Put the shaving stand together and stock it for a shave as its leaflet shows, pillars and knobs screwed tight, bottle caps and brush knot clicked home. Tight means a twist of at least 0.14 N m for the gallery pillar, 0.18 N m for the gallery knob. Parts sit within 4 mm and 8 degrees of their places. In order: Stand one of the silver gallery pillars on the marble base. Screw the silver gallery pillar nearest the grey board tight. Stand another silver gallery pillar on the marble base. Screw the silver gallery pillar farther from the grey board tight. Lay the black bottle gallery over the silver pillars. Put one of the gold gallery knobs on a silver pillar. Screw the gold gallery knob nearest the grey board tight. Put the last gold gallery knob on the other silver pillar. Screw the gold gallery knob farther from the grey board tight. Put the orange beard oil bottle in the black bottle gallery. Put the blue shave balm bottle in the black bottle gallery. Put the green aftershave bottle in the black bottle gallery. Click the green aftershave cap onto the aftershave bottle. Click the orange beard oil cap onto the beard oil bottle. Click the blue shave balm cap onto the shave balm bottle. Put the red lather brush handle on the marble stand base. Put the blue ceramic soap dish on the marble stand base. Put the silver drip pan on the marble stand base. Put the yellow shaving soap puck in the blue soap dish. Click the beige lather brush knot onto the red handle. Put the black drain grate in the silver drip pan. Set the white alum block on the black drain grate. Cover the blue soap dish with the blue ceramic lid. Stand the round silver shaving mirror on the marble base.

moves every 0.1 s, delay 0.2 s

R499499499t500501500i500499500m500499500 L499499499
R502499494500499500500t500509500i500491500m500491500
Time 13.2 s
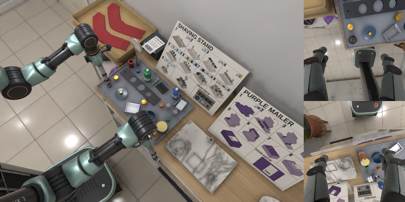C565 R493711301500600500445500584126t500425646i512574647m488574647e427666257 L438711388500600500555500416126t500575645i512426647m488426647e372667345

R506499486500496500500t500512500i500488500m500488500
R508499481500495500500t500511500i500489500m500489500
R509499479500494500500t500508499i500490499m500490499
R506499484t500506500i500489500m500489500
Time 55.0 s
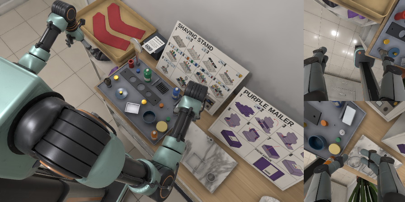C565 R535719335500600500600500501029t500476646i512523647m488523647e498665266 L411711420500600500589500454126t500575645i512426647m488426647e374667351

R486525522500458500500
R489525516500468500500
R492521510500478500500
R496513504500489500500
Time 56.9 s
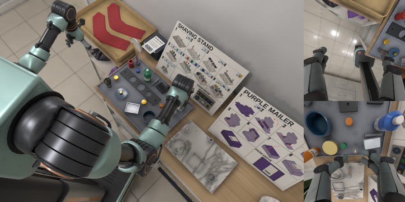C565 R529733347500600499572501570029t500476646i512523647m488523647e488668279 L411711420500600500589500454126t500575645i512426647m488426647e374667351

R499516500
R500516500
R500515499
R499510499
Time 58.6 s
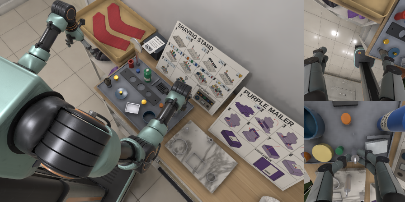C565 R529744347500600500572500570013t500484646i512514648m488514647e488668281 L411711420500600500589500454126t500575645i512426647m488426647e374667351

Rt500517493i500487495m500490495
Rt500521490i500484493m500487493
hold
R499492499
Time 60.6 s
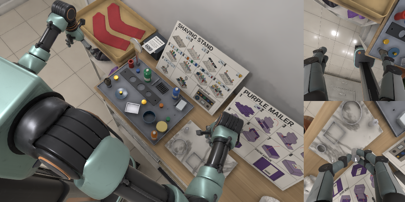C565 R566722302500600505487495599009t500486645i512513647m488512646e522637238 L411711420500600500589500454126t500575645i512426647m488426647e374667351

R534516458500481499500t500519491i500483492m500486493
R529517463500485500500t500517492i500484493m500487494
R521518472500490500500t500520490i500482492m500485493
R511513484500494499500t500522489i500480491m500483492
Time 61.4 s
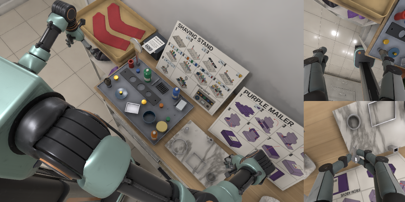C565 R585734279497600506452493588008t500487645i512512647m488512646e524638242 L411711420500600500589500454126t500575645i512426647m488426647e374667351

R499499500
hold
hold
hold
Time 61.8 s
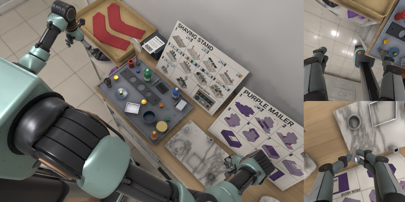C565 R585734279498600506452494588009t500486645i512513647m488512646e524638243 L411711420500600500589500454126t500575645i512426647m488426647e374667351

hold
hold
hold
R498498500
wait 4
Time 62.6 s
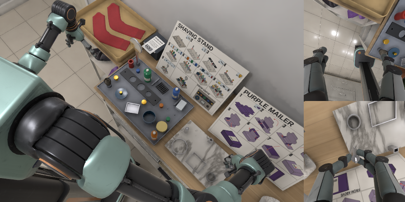C565 R585734279498600506452494588009t500486645i512513647m488512646e524638242 L411711420500600500589500454126t500575645i512426647m488426647e374667351

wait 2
R499504500499500502500
R499510500498500503500
R498511501498500502500
R498508501
R499505500
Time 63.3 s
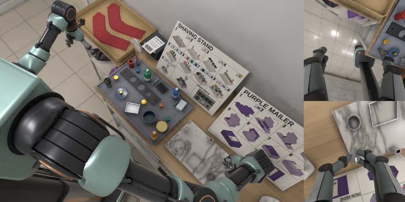C565 R585737279494600504453494588009t500486645i512513647m488512646e524642248 L411711420500600500589500454126t500575645i512426647m488426647e374667351

R498505499
R498505499
R498506499
R499503500
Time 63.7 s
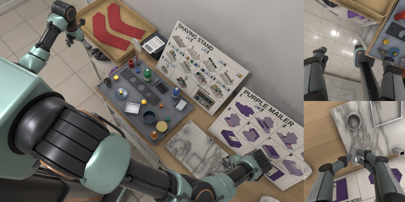C565 R585740279495600503452494588009t500486645i512513647m488512646e523643251 L411711420500600500589500454126t500575645i512426647m488426647e374667351

hold
Rt500519491i500481492m500485494
Rt500522489i500480490m500483492
R498500499500503500500t500524487i500478489m500481491
R497499499500523500500
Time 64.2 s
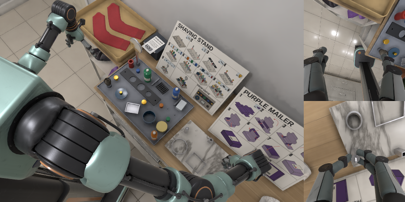C565 R585741279495600503453495588008t500486645i512512647m488512646e523644252 L411711420500600500589500454126t500575645i512426647m488426647e374667351

R497499499500544500500
R496499499500555500500
R496499499500554500500
R496499500500555500500
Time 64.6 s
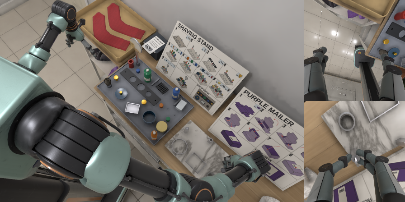C565 R585741279497600505492495600008t500487645i512512647m488512646e522643249 L411711420500600500589500454126t500575645i512426647m488426647e374667351

R496499500501554500500
R496499501501554500500
R496499501500552500500
R496499501500552500500
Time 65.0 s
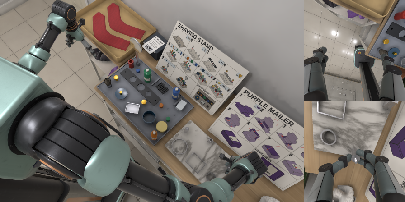C565 R584741279501600506565494575008t500487645i512512647m488512646e521643245 L411711420500600500589500454126t500575645i512426647m488426647e374667351

R496499502500554500500
R497499502501555500500
R497499502501554500500
R498499502500554500500
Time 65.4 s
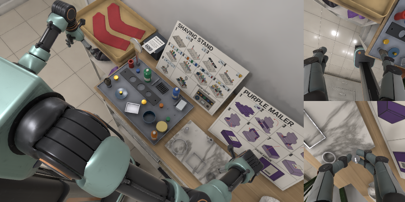C565 R584741280505600503600495508008t500487645i512512647m488512646e520643244 L411711420500600500589500454126t500575645i512426647m488426647e374667351

R498499503500556500500
R499499503500556500500
R499499502501557500500
R500499502501557500500
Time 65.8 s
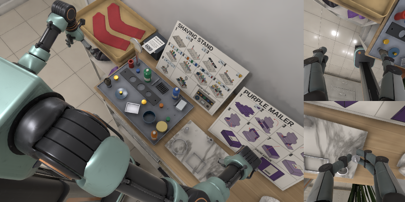C565 R584741280506600499575494434008t500487644i512513647m488512646e520644246 L411711420500600500589500454126t500575645i512426647m488426647e374667351

R500499502500558500500
R500499501500558500500
R500499501500557500500
R500499500500546500500t500513495i500487495m500489496
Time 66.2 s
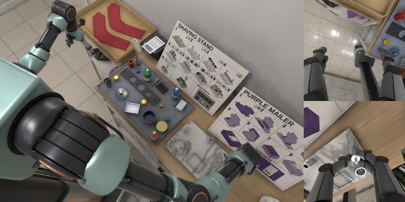C565 R585741280503600495502495400008t500487645i512513647m488512646e521645250 L411711420500600500589500454126t500575645i512426647m488426647e374667351

R500499500500526500500t500501500i500499500m500499500
R499498500t500499500i500501500m500501500
Rt500498500i500502500m500502500
Rt500497499i500503499m500503499
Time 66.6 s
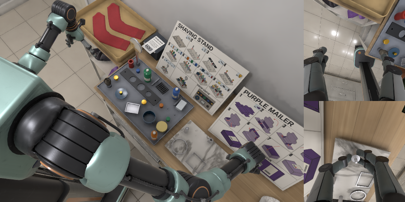C565 R585741280500600494451495413010t500486645i512514647m488513647e522646253 L411711420500600500589500454126t500575645i512426647m488426647e374667351

Rt500494500i500506500m500506500
Rt500494500i500507499m500507500
Rt500496501i500505500
R498498500500483500500i500502499m500502500
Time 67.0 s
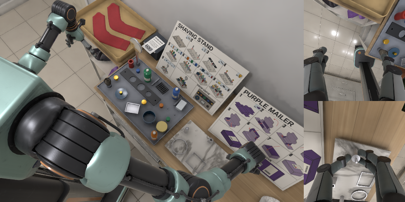C565 R585741281500600494451495413020t500481645i512518647m488517646e522646253 L411711420500600500589500454126t500575645i512426647m488426647e374667351

R497499500501460500500i500499500
R497499499501445500500i500499500
R497498498501442500500
R498497499501443501500
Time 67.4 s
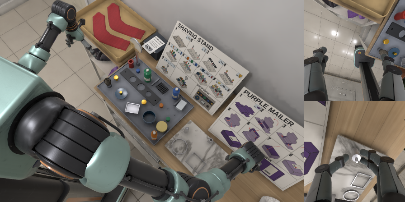C565 R585741281502600495487495401025t500478646i512521646m488521646e521645250 L411711420500600500589500454126t500575645i512426647m488426647e374667351

R498498499501443501500
R498499498501444502500
R498499498501443502500
R498498498500444501500
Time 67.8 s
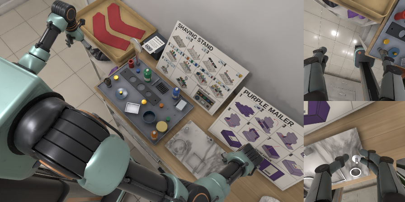C565 R584741280504600499565497424025t500478646i512521646m488521646e521644247 L411711420500600500589500454126t500575645i512426647m488426647e374667351

R498498498500444501500
R499498498499444501500
R500498498499442501500
R499498499499442501500
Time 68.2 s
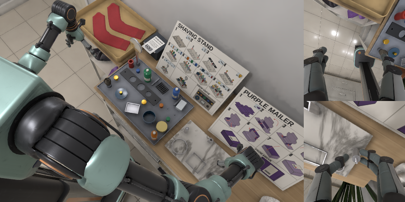C565 R584741280501600501600499495025t500478646i512521646m488521646e521644247 L411711420500600500589500454126t500575645i512426647m488426647e374667351

R499498499500441500500
R499499499500441500500
R500499498500442500500
R500498499500441500500
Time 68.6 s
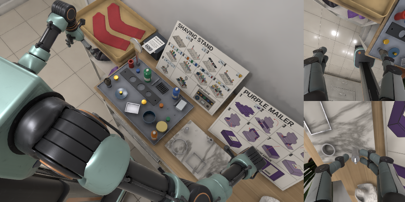C565 R584741280500600500570500571025t500478646i512521646m488521646e521644248 L411711420500600500589500454126t500575645i512426647m488426647e374667351

R500498500500441500500
R500498500500441500500
R500499500500442500500
R500499500500440499500
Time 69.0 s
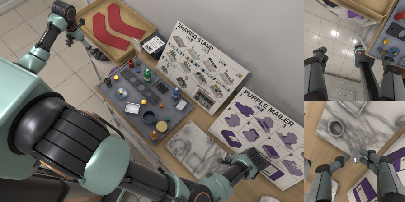C565 R585741279500600500493500600025t500478646i512521646m488521646e522644249 L411711420500600500589500454126t500575645i512426647m488426647e374667351

R499499500500442499500
R499498500500441500500
R499498500500440500500
R499499501500442500500t500505500i500495500m500496500
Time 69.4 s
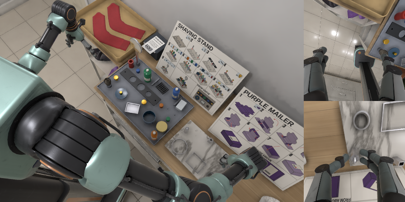C565 R585741280500600500420500560025t500478646i512521646m488521646e522644249 L411711420500600500589500454126t500575645i512426647m488426647e374667351

R499499501500442500500
R499498501500452500500t500505500m500496500
R498498500500475499500t500505500i500495500m500496500
Rt500505500i500495500m500496500
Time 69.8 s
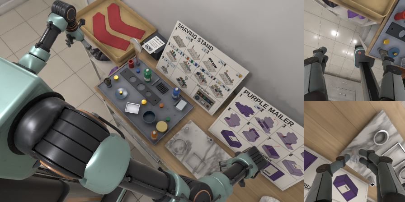C565 R585741280499600500402499480018t500482646i512517646m488518646e522644250 L411711420500600500589500454126t500575645i512426647m488426647e374667351

Rt500501500i500495500m500496500
Ri500500499m500496500
R499499500500511500500i500501499m500495500
R499499499500533500500t500511496i500492497m500495498
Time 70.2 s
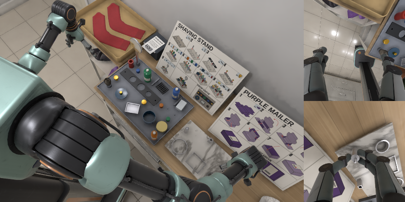C565 R585741280500600500405500467013t500484646i512514647m488514647e522644249 L411711420500600500589500454126t500575645i512426647m488426647e374667351

R499499498500550500500t500518492i500486495m500490495
R499499498500558500500t500522490i500482494m500487494
R498498498500558500500t500524488i500481493m500485493
R497498498501558500500t500526486i500479491m500483492
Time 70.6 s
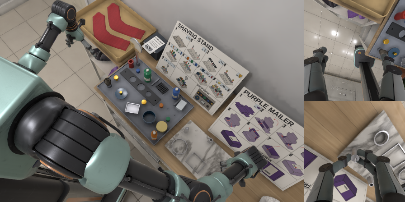C565 R585741280500600500402500519009t500486645i512514646m488512646e522644250 L411711420500600500589500454126t500575645i512426647m488426647e374667351

R497498498501558500500
R496498499500558500500
R496498499500559500500
R496498500500558500500
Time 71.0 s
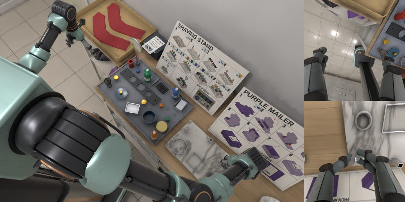C565 R585741279500600501449500586008t500487645i512513646m488511646e522644249 L411711420500600500589500454126t500575645i512426647m488426647e374667351

R496498500500558500500
R496498500500558500500
R496498501500559500500
R496498501500559500500
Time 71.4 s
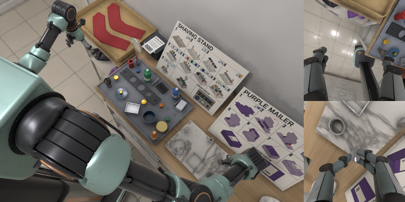C565 R585741279500600500530500595008t500487645i512513646m488511646e522644248 L411711420500600500589500454126t500575645i512426647m488426647e374667351

R497498502500558500500
R497498502500558500500
R497498502500559500500
R498498502501559500500
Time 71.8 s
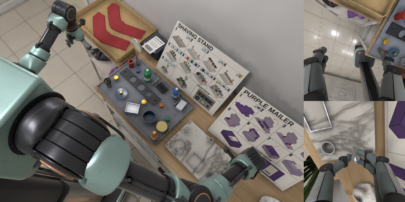C565 R584741279500600500591500540008t500487645i512513646m488511646e521644248 L411711420500600500589500454126t500575645i512426647m488426647e374667351

R498498502501558500500
R499498502500558500500
R499498502500558500500
R499498502500559500500
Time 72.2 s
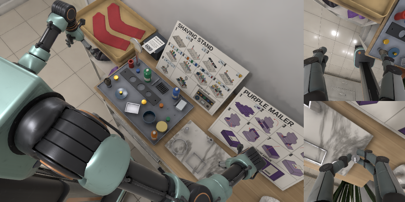C565 R584741280500600500591500458008t500487645i512513646m488511646e521644248 L411711420500600500589500454126t500575645i512426647m488426647e374667351

R500498502500558500500
R500498501500558500500
R500498501500559500500
R500498500500559500500
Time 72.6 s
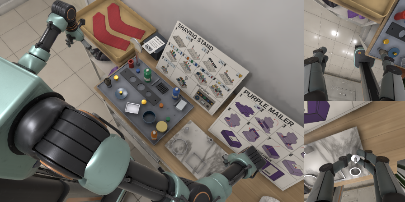C565 R584741280500600500529500404008t500487645i512513646m488511646e521644249 L411711420500600500589500454126t500575645i512426647m488426647e374667351

R500498500500558500500
R500498499500553500500t500518492i500485494m500488495
R499498499500532500500t500505498i500495499m500496499
R499497499t500499500i500501500m500501500
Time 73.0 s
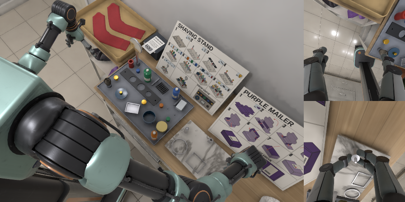C565 R585741280500600500448500415008t500487645i512513646m488511646e522644250 L411711420500600500589500454126t500575645i512426647m488426647e374667351

Rt500498500i500502500m500502500
Rt500497500i500503500m500503500
Rt500496500i500504500m500504500
Rt500494500i500506500m500507500
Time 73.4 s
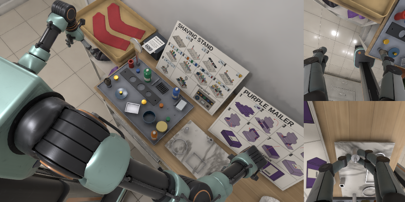C565 R585741280500600500432500426013t500484646i512516647m488514646e522644250 L411711420500600500589500454126t500575645i512426647m488426647e374667351

Rt500496500i500504500
R498499500500489500500m500504500
R498499500500466500500m500501500
R498499500501448500500
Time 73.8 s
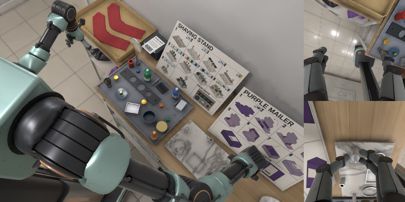C565 R585741280500600500434500425024t500479646i512521647m488520646e522644250 L411711420500600500589500454126t500575645i512426647m488426647e374667351

R497498500501440500500
R497498499500440499500
R497499499500440499500
R498499499500442500500
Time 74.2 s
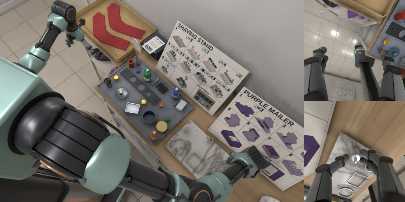C565 R585741281500600500502500400025t500479646i512521647m488520646e522644249 L411711420500600500589500454126t500575645i512426647m488426647e374667351

R498499499500442500500
R498499499500441500500
R498499499500443500500
R498498499500441500500
